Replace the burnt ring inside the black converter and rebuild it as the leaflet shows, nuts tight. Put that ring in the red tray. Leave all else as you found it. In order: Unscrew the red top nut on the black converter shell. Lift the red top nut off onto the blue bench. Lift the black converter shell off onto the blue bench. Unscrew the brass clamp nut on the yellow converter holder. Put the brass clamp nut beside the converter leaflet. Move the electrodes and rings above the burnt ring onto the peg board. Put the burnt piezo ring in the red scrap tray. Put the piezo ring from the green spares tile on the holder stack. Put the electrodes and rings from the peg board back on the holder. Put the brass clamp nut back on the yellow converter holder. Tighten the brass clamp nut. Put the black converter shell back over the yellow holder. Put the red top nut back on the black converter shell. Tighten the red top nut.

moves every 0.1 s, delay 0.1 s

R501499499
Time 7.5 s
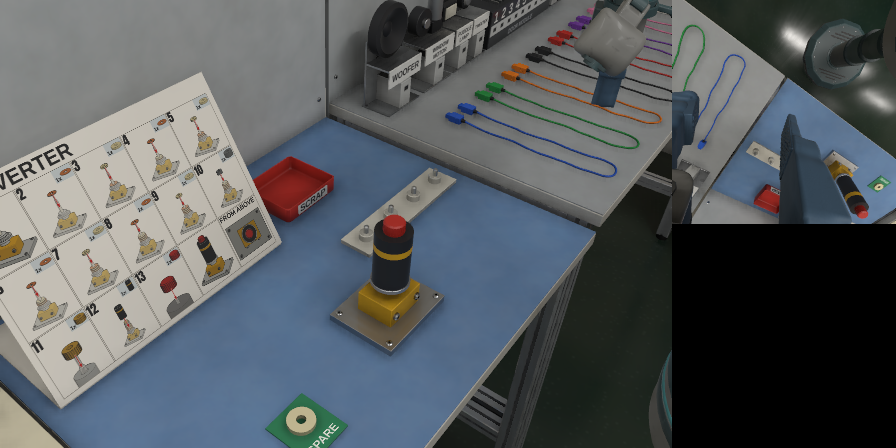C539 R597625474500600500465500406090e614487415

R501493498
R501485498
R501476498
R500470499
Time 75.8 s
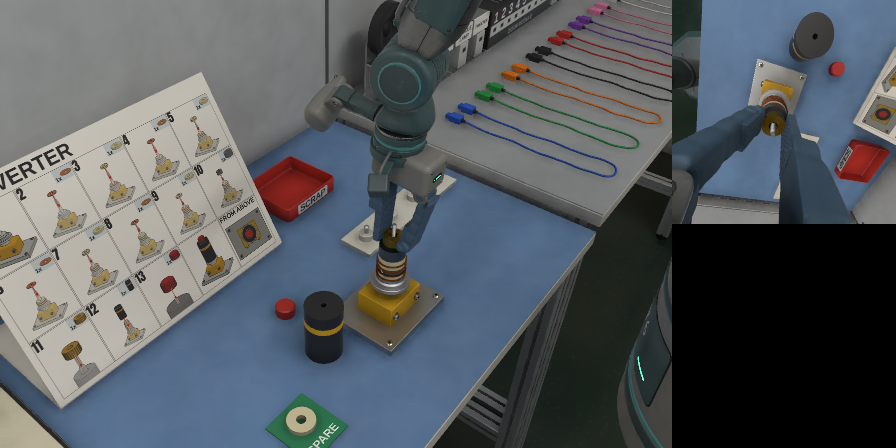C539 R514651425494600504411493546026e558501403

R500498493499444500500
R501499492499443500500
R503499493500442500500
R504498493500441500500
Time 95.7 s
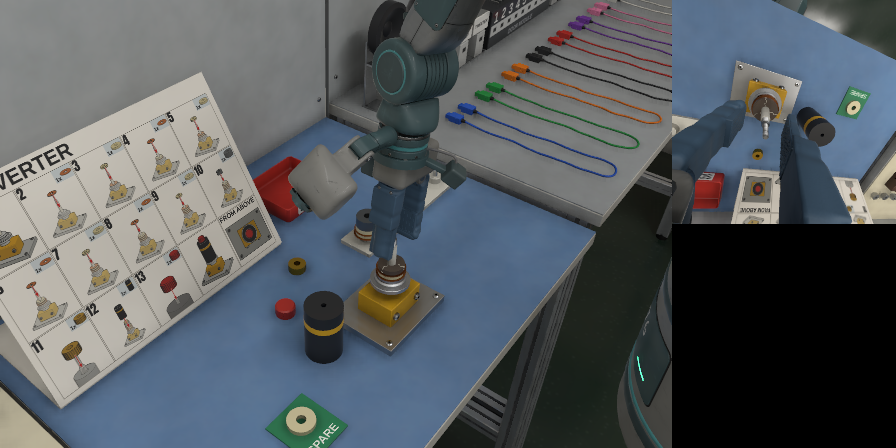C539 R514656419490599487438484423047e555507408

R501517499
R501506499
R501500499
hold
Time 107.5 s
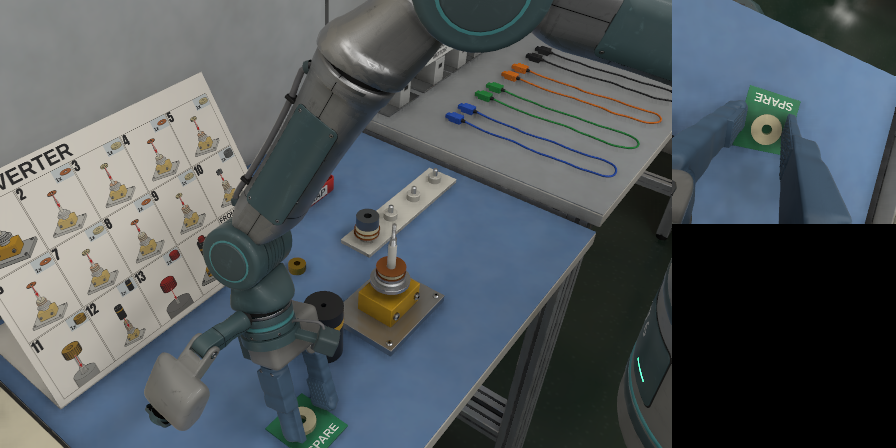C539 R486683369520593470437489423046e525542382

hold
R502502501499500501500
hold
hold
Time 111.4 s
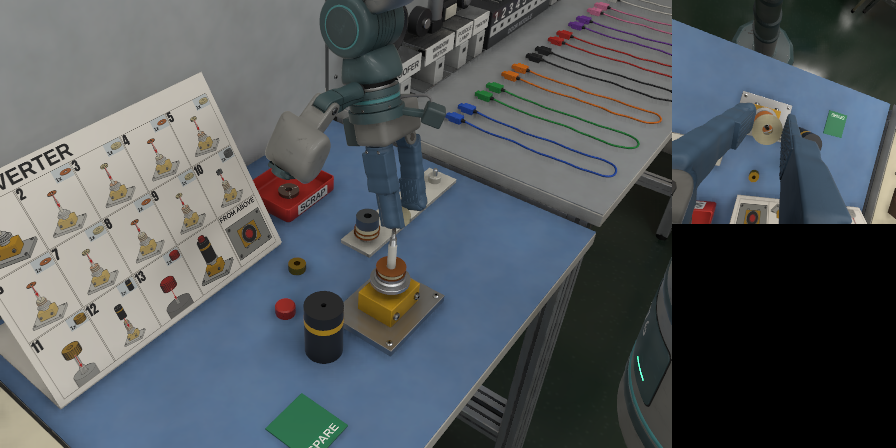C539 R517640418519593470437488423036e557505408

hold
R500501499
R500504499
R500510500
R501514500
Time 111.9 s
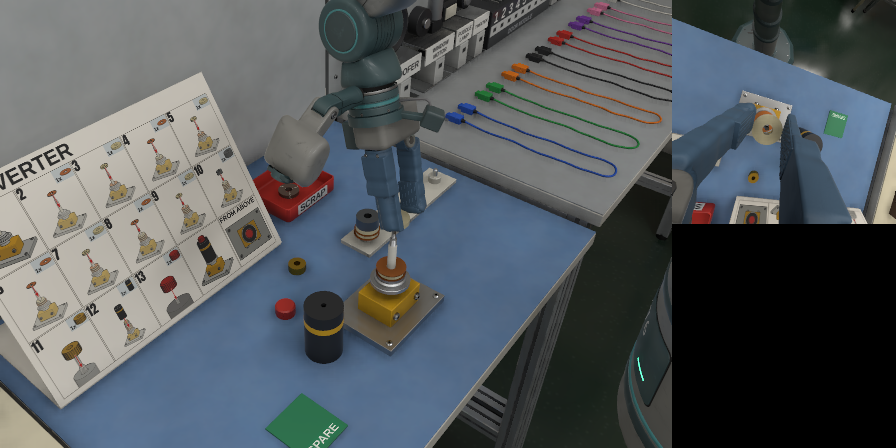C539 R516642418519593469437488423036e555506409

R501516499
R501516499
R501516499
R500516500
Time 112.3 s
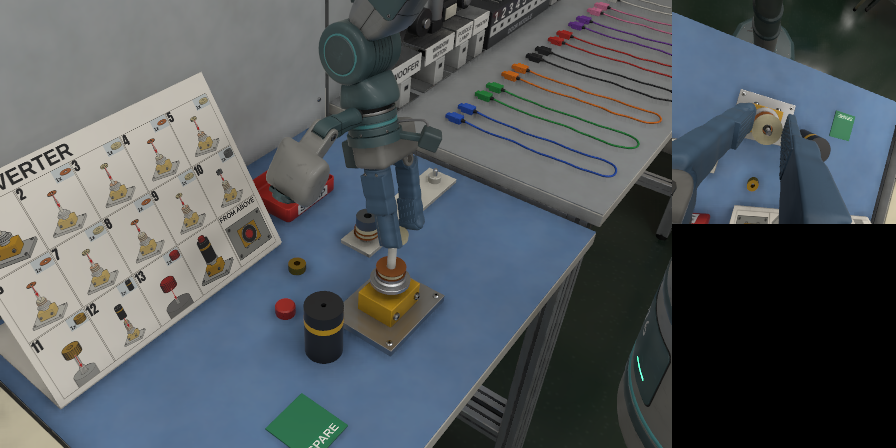C539 R517650418519593469437488423036e552511410

R500517500
R501517499
R501516499
R501513499
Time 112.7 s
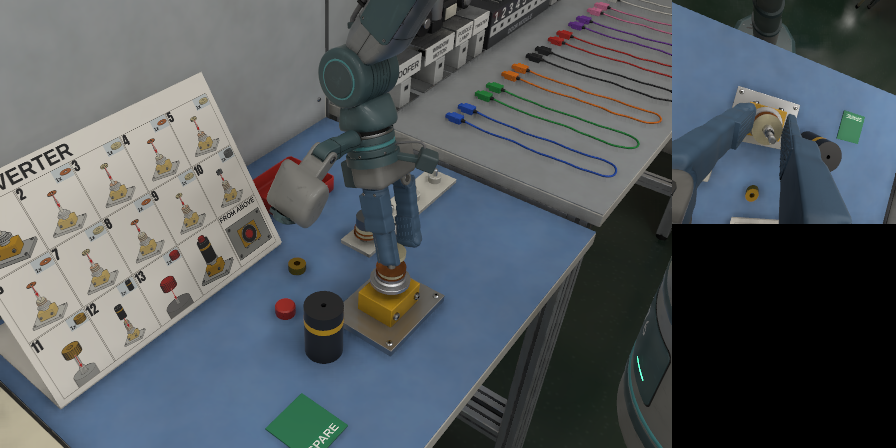C539 R516658418519593469437488423036e549516412

R501508499
R501504499
R501503499
R501503499
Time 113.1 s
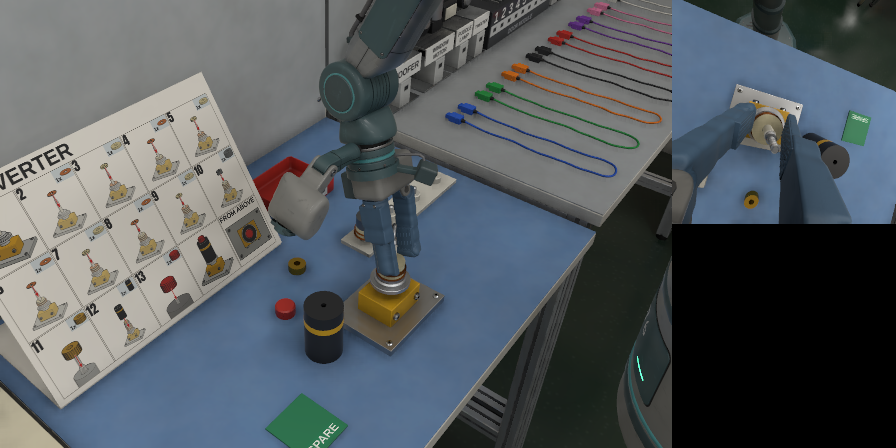C539 R517661418519593470437488423036e547518413

hold
hold
R501500499
R501500499500500500515
R501500499500500500510
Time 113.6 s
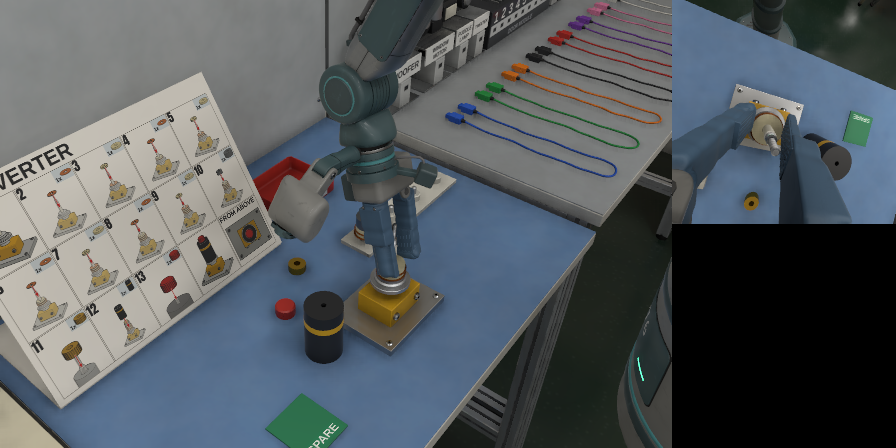C539 R517661418519593470437488423037e547519413

hold
hold
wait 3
R500499499
R499495498
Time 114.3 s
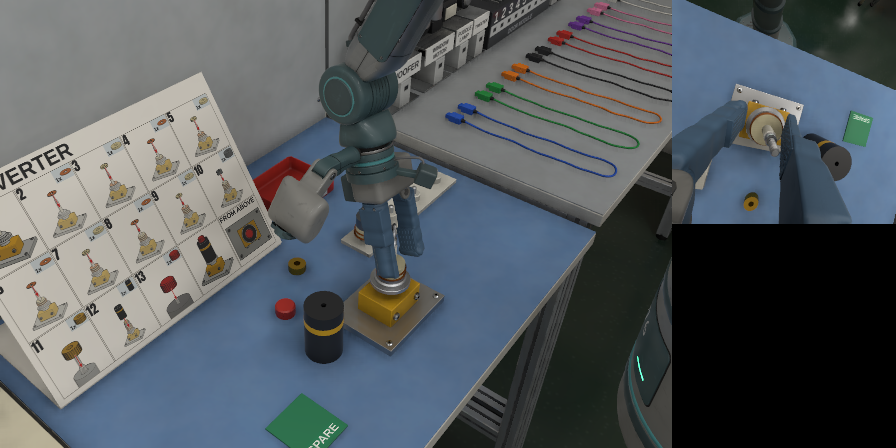C539 R516661418519593470437488423046e547519413

R499485498
R500473498
R502464498
R502461499
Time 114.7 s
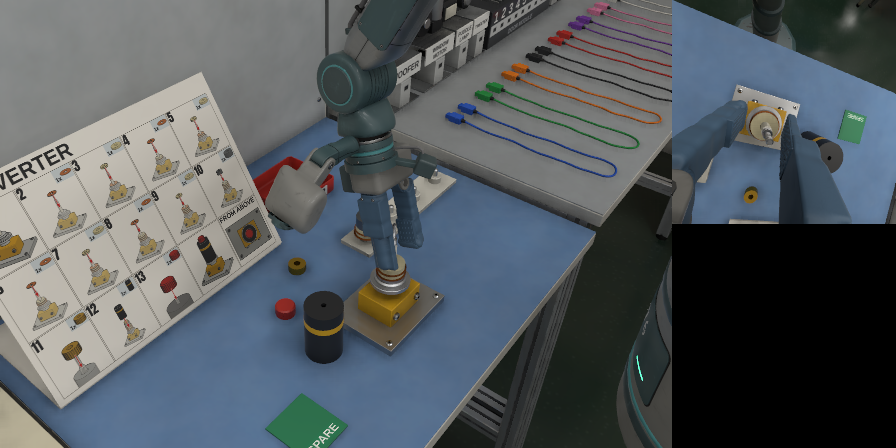C539 R516654418519593470437488423046e551512410

R501462500
R499468503500501500508
R497480512503504502500
R493494525506508504500
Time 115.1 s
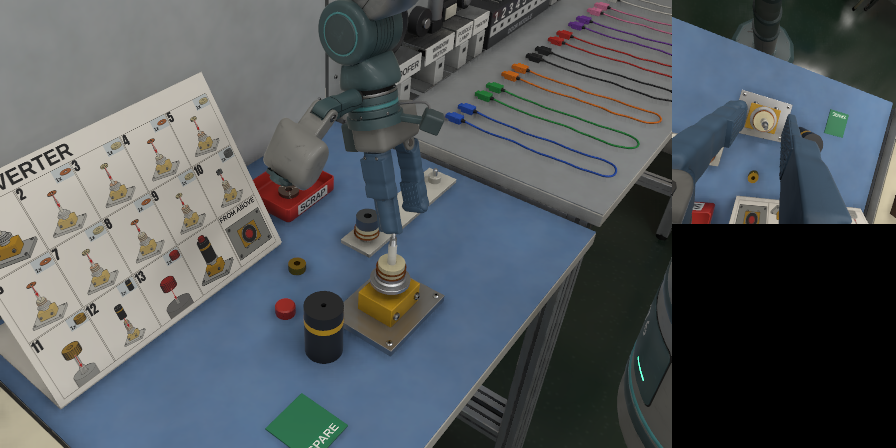C539 R516639419517594471436488424046e558504408

R489507540510513507500
R486518551514516508500
R486525555516517508500
R486531553516517508500
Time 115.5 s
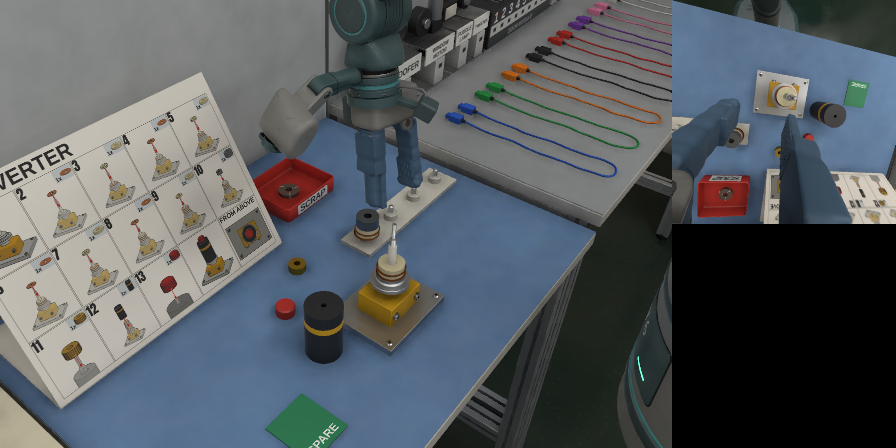C539 R510644438504599484423493437054e558507414

R487535550517517507500
R489538545518516506500
R491541535518514505500
R494541524516512504500
